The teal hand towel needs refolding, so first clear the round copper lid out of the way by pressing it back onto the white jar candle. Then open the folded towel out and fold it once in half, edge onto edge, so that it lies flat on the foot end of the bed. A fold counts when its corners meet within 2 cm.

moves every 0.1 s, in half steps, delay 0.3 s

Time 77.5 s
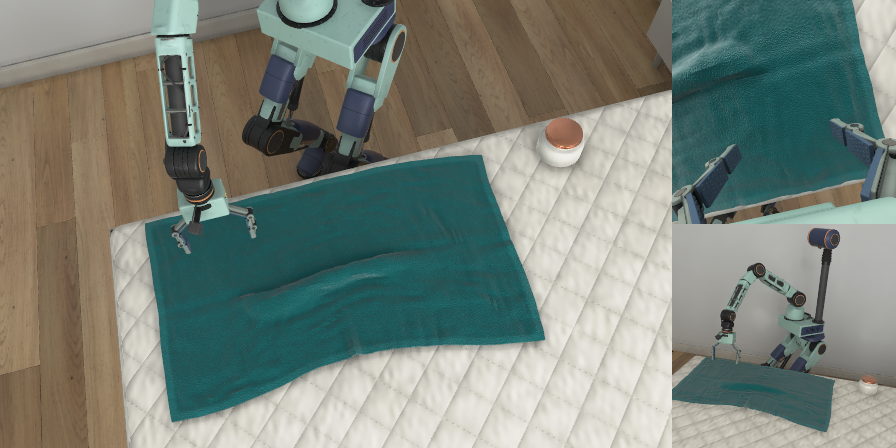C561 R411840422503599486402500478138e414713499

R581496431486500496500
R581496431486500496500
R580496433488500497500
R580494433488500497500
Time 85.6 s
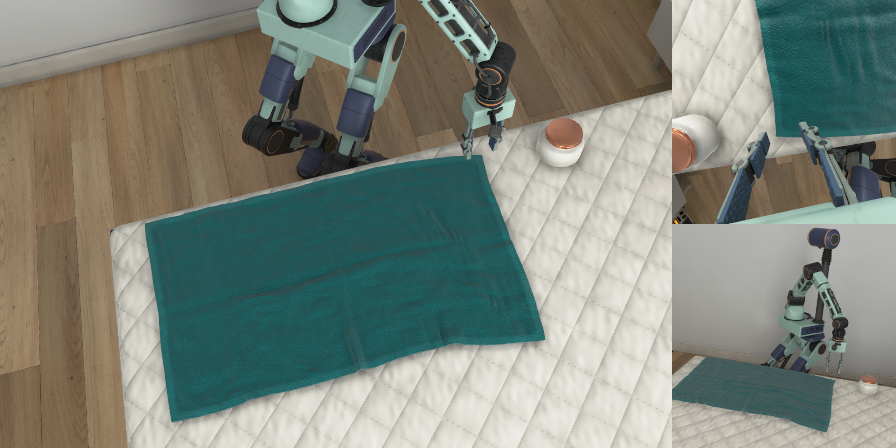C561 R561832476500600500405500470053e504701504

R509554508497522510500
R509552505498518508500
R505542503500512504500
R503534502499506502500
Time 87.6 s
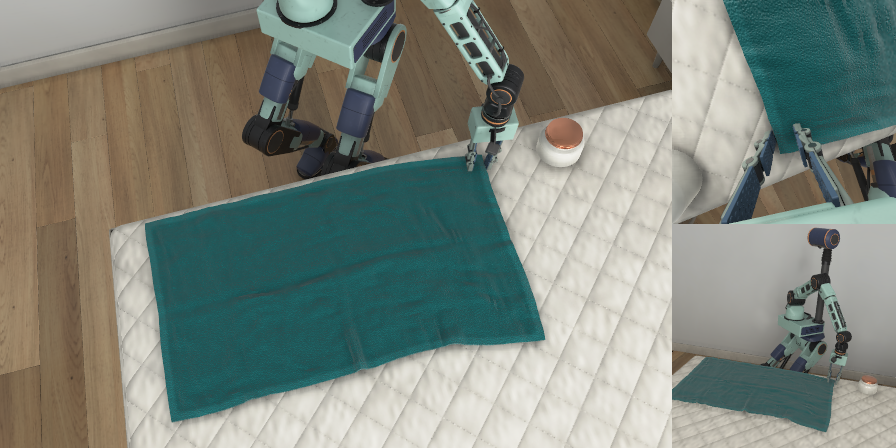C561 R563851477492600499401492489032e517715504

R487506499500500500492
R487506499500500500494
R489506498
R494504499
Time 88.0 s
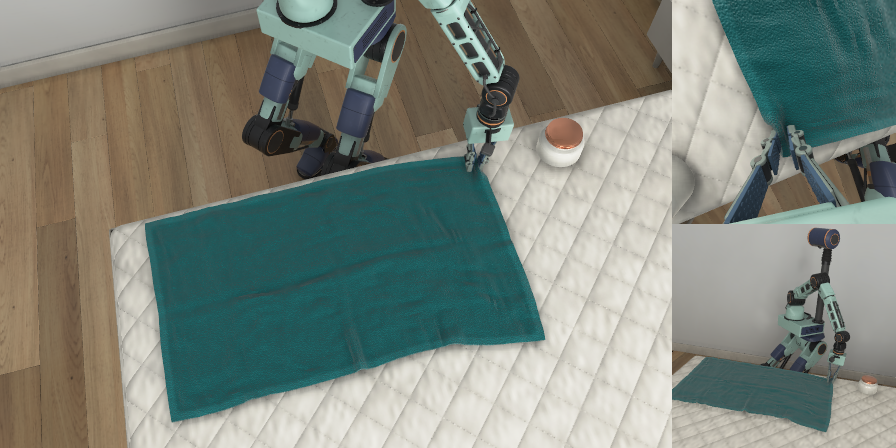C561 R560851477491600499401491489011e516714504

hold
R496500500
R495496501502500501490
R491484499
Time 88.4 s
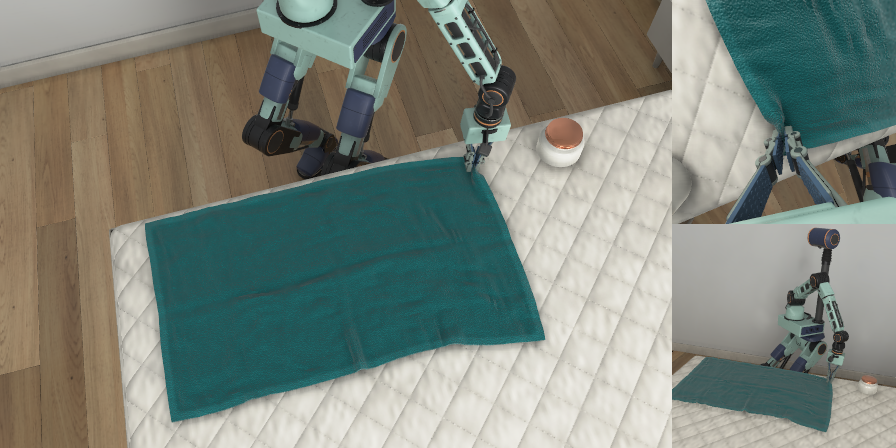C561 R559851477492600499401492489005e516713504

R489470498
R485460498e475470504
R480460498e474470506
R487474499e484482504
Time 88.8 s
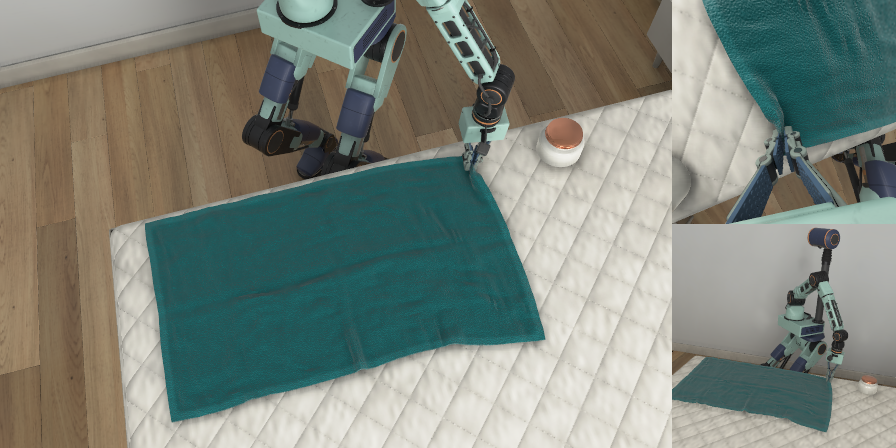C561 R557849476491600499401491489004e514712504

Re496496500
hold
hold
hold
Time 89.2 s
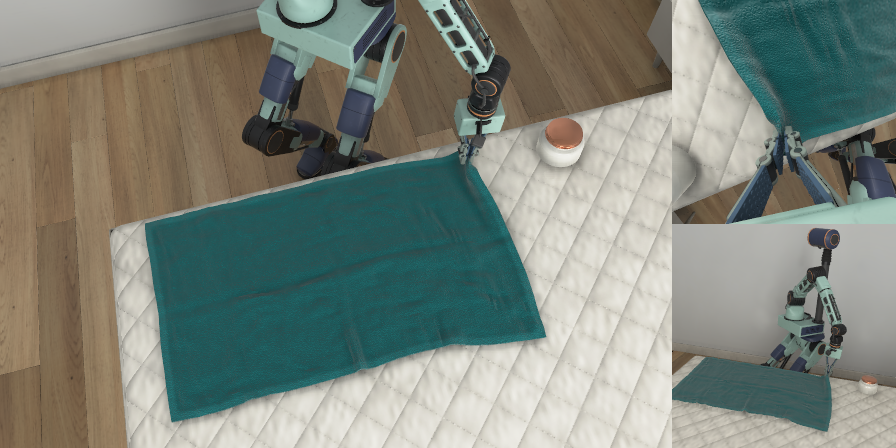C561 R554842476492600499401492489004e510706505

R495488497
R490470497
R483444493499500497500
R475422490500500496500
R469408489501500494500
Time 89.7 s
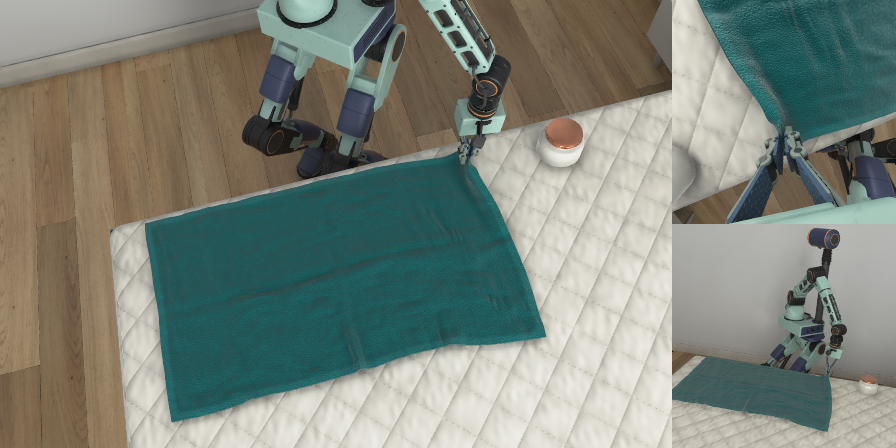C561 R554841476491600499401491489004e509705505

R466402487501498494500
R460400486503498495500
R453406485502500497500
R447410483501498498500
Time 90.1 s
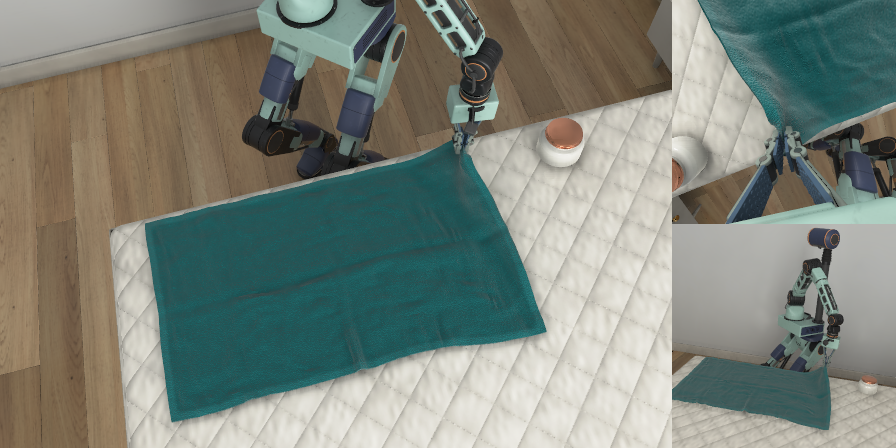C561 R549825474495600499401495489004e499694509

R443412483501498498500
R437414482
R429422482501500498500
R425426482500498500500
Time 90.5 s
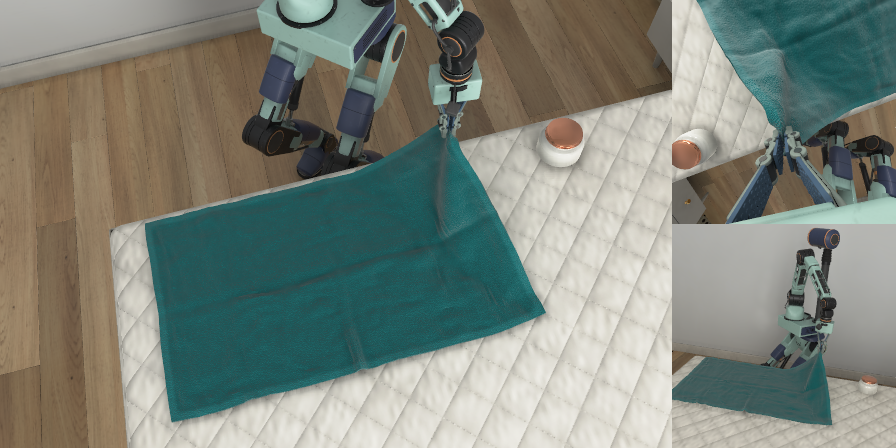C561 R539804471498600499401498488004e485683517

R420430482
R417434480
R413440479502498501500
R408446479
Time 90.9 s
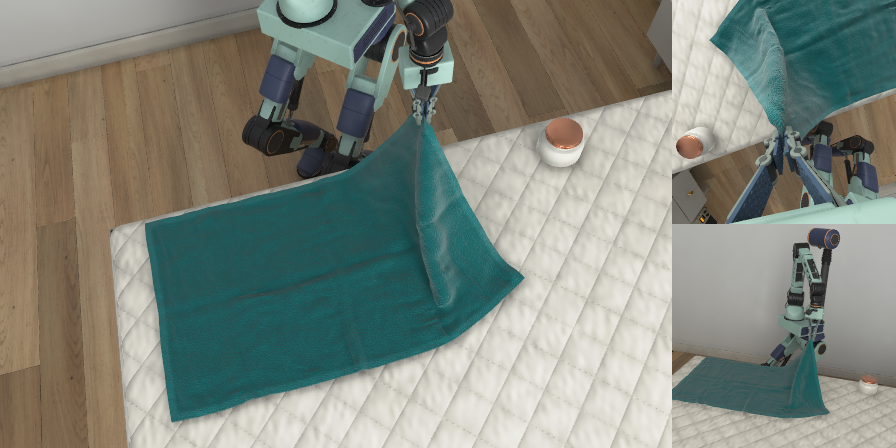C561 R524786467500600499401500487004e474676528

R405452480500498500500
R401458480
R399466479
R399474479
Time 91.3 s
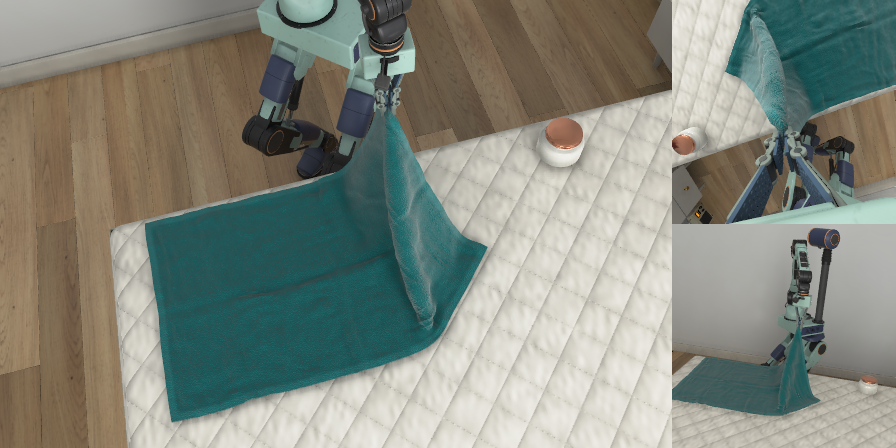C561 R504773462500600500401500486004e467672536

R396480479499498502500
R393486482
R394492480
R394500480501498503500
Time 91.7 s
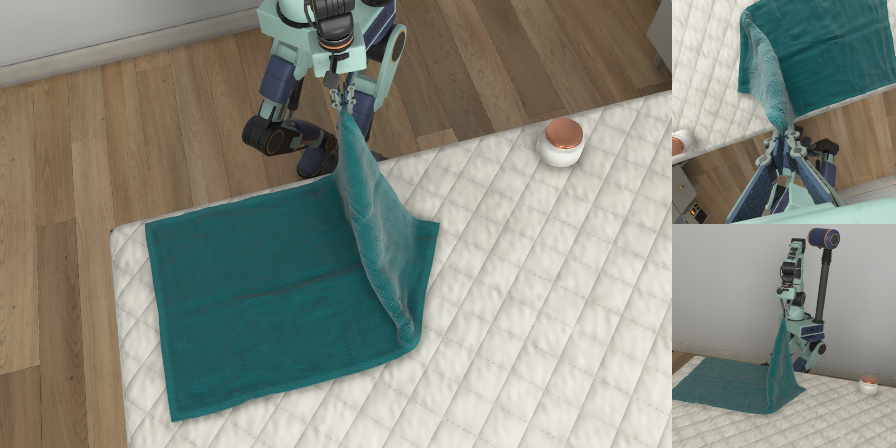C561 R483765458500600500401500485004e463671541

R394508480
R393516482
R394522483500498500500
R399528483
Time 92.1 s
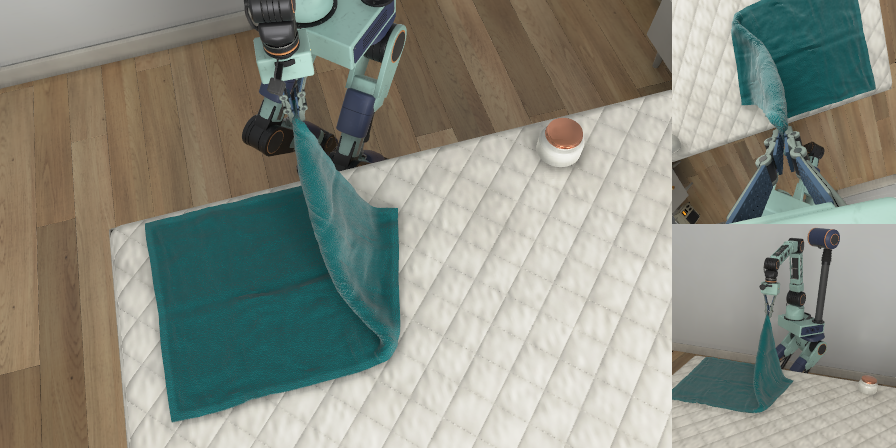C561 R459763454500600500401500484004e460671539

R401534484499498502500
R401542484
R404548486
R409554486
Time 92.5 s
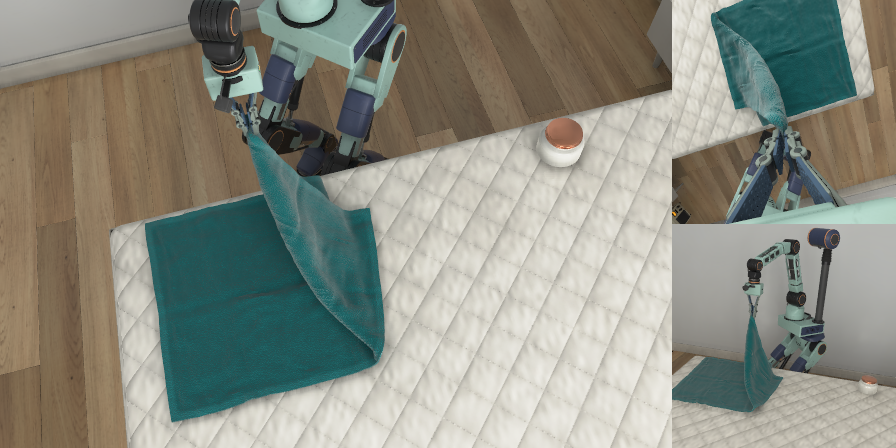C561 R439767450500600500401500483004e454674532

R412560488499498502500
R415564488
R419570488497498501500
R424574491
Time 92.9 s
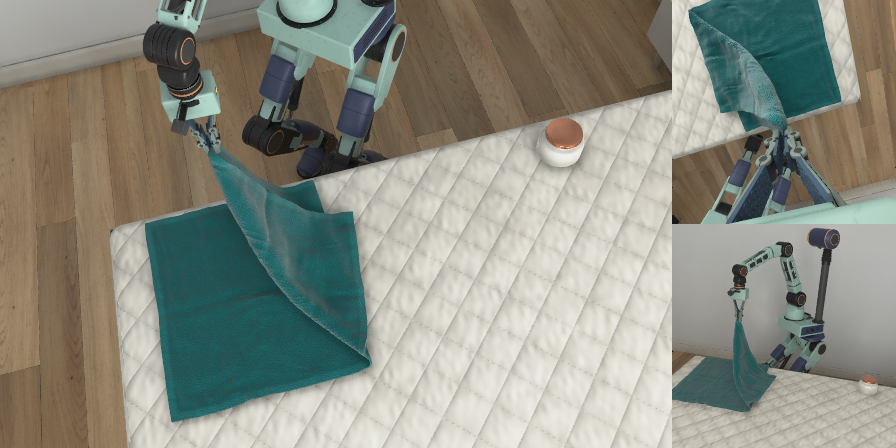C561 R415778446500600500402500482004e445679523

R428578493499498502500
R440576493
R450572494499498502500
R456566496
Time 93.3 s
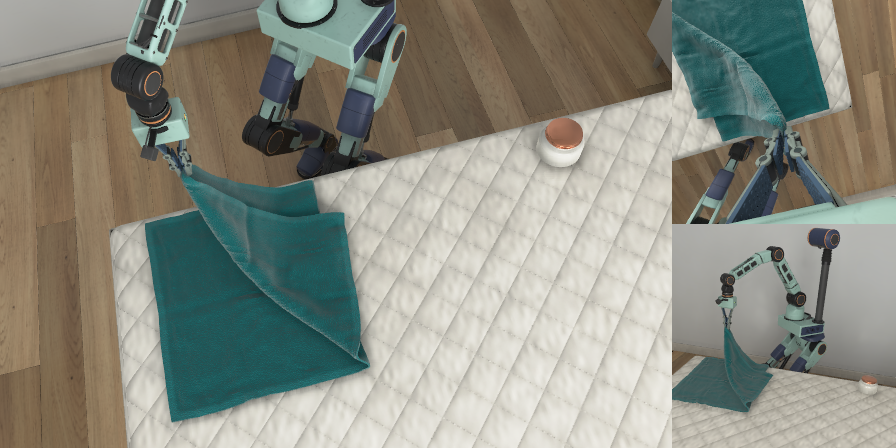C561 R397794444500600500402500481004e434687514

R462564499
R466562499
R470564499499498502500
R473566498
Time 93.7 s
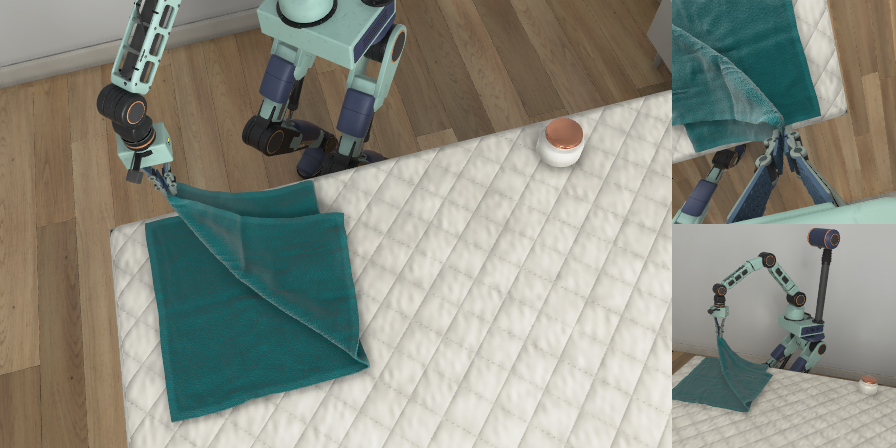C561 R385810443500600500402500480004e425696507

R475566499
R475566499
R475566499
R475568499500498500500
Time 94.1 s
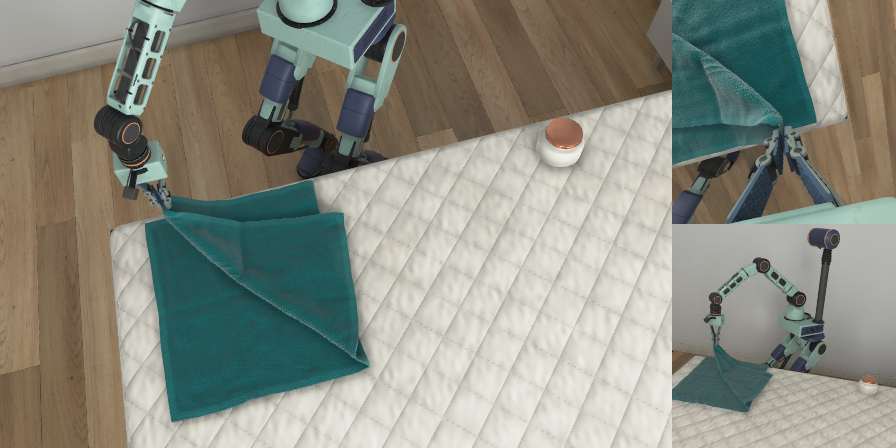C561 R378824442500600500402500479004e419705502

R475564499
R482550499
R488534500
R494516499
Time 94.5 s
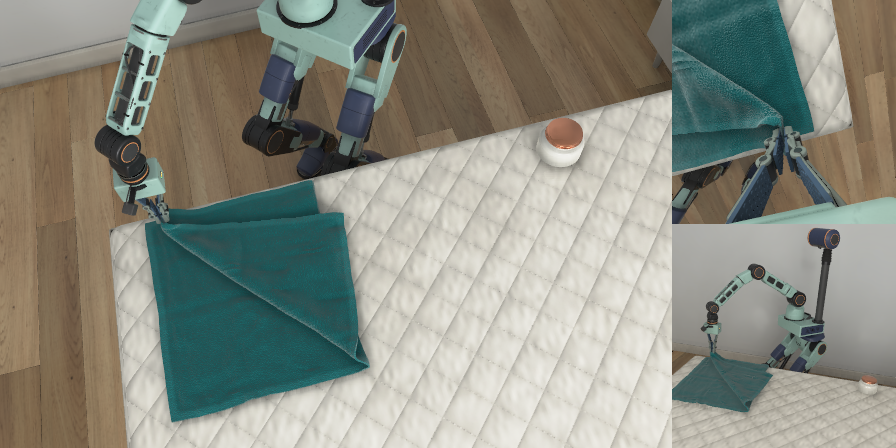C561 R372839442500600500402500479004e413715498

hold
hold
hold
hold
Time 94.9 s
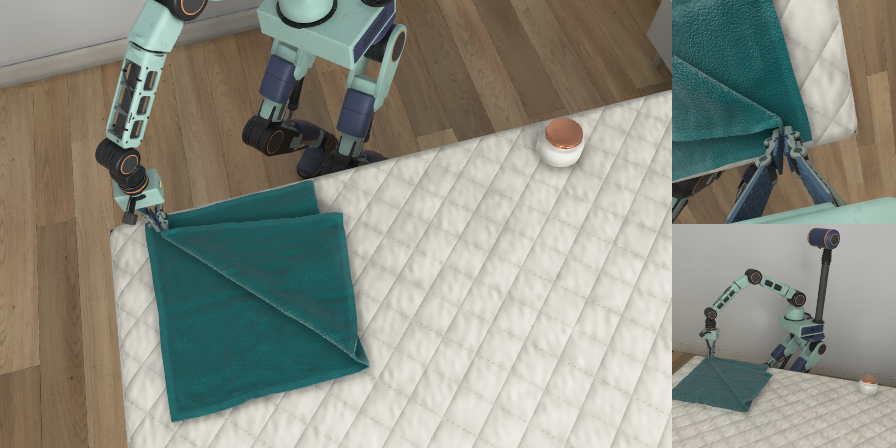C561 R369847442500600500402500479004e410722497

hold
R499500502
hold
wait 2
R496500500
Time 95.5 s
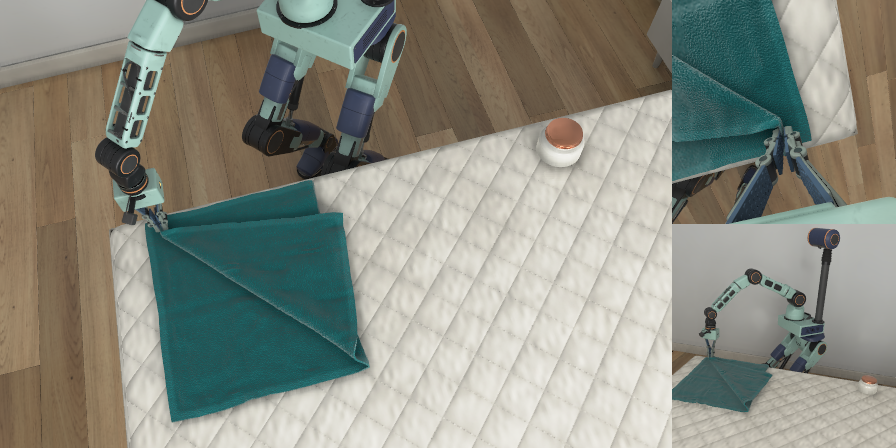C561 R369847442500600500402500479004e410721497

R489502498
R487502499
R487502499500498500527
hold
R496498500
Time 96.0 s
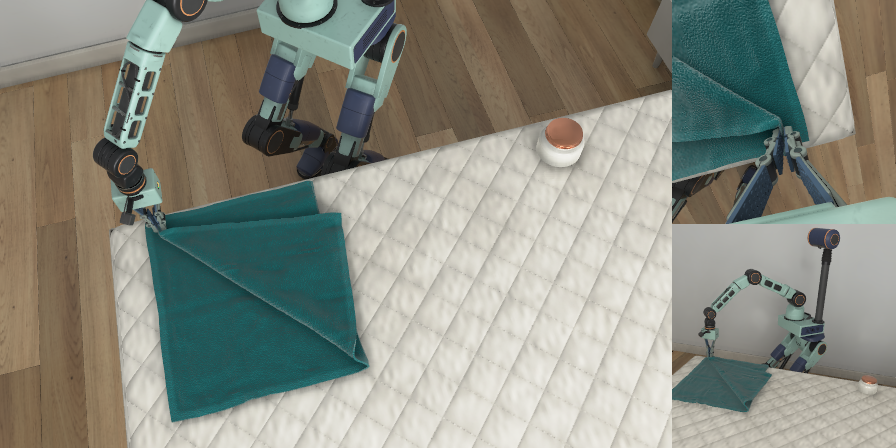C561 R368847442500600500402500479004e409722497

R500492500
R500486500
R502470501
R502452501
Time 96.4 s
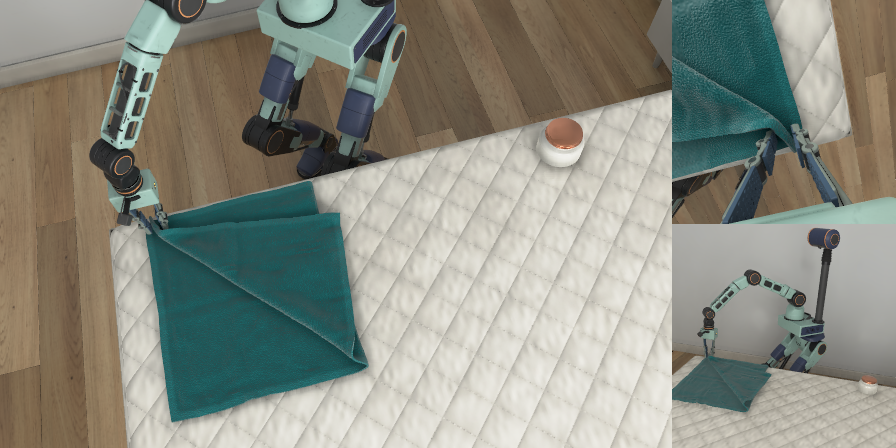C561 R366847442500600500402500478027e408723497

R501442498
R500444500
R500444500
R500448500
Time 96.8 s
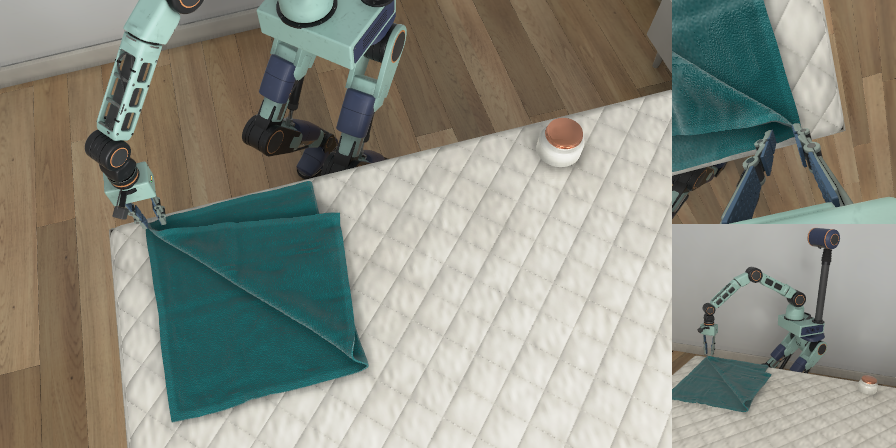C561 R366839442500600500402500478031e410719499

R500468500
R500490500
hold
hold
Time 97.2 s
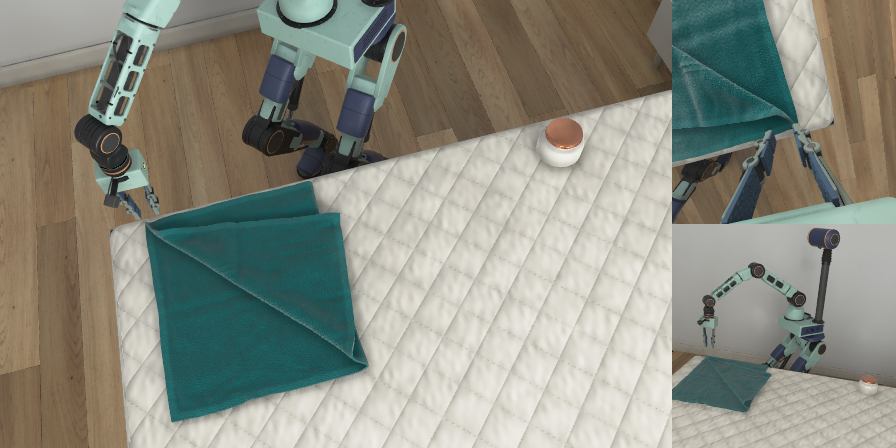C561 R366828442500600500402500478031e412712502

R514502499500502500517
R532502497
R558502496
R580502498500502500500
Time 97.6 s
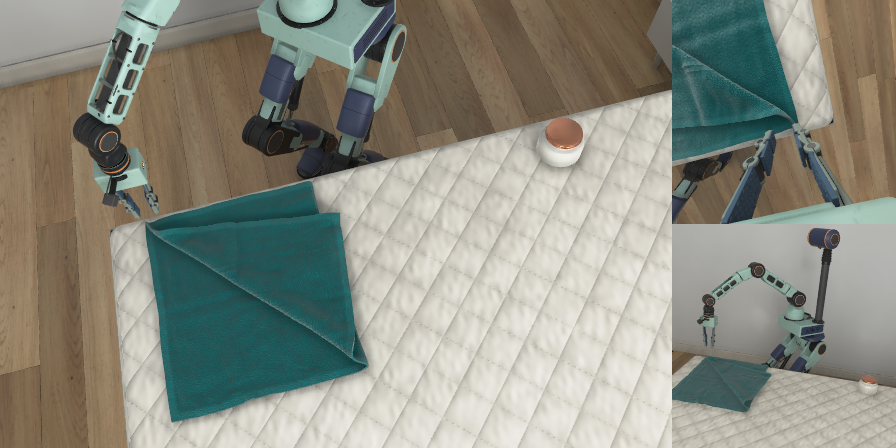C561 R367827442500600500402500478032e412712502

R597504496500504500500
R605504494
R608504493500504500500
R607504495
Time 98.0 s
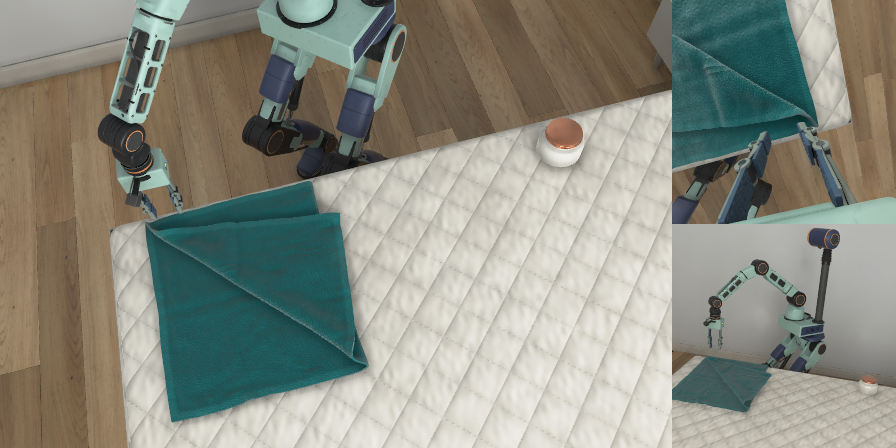C561 R381828441500600499402500480048e418707501

R609504496501504498500
R607504495
R607504495501502498500
R609506496501504498500
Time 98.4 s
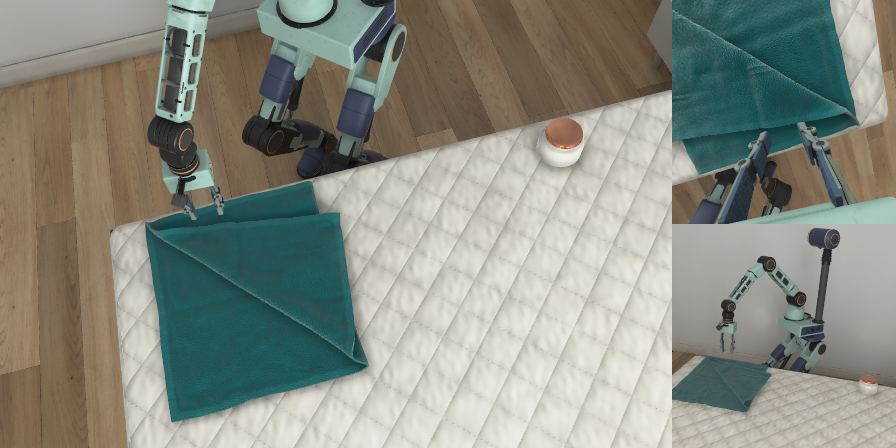C561 R405829440499600499402499482048e430700500

R607504495
R607504495500502500500
R607506495500504500500
R607506495
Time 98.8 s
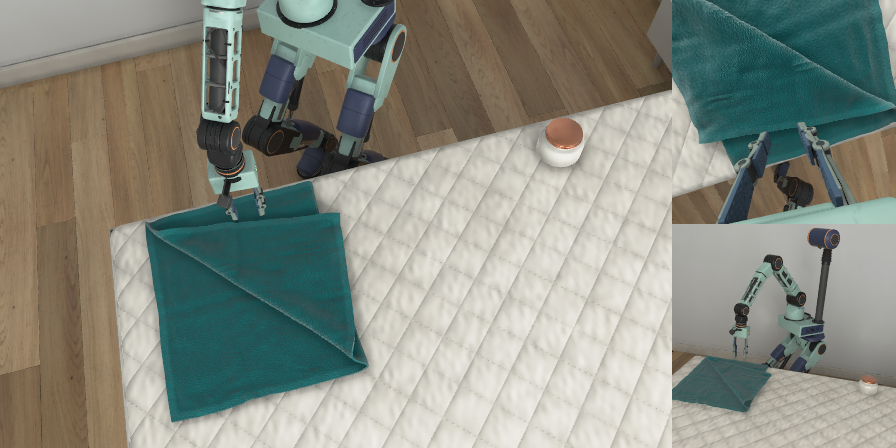C561 R429830439500600500401500485048e442697498

R607504495499504497500
R607502495
R600504495501502498500
R590504497500502500500e556506495
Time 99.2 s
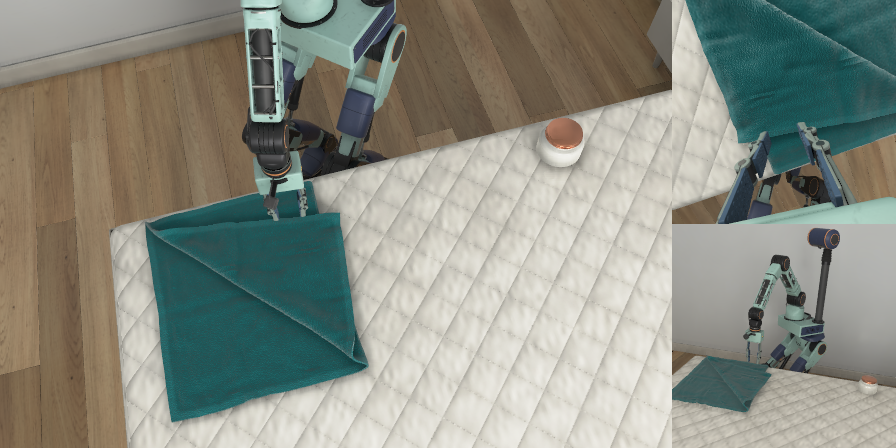C561 R452831438499600500401499487048e455695497

R564502498500502500500
R540502498
R517502498
hold
